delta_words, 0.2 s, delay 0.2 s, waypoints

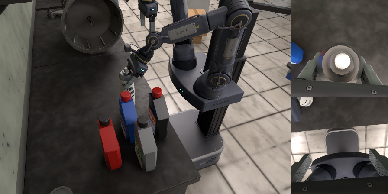R 7 437 923, 0 100 0, -34 0 94, 110. L -93 595 737, -58 79 -18, -30 0 95, 65. Camera 751, 0 69 73, 100 0 0

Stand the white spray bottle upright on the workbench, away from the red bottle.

R right 1 tipaway 0 L right 1 up 1 open 25
